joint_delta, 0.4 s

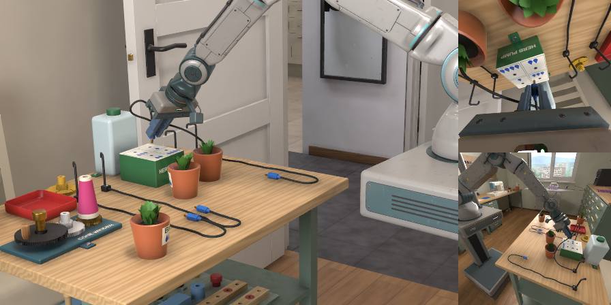R joints -19 53 -8 82 -16 6 40, 784 163 128, 64 5 -77, 8 99 13, 13. Torso joints 553. Base. Camera -555 1350 589, 65 -70 -28, -74 -67 -3

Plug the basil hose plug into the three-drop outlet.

R536574556365441564404487
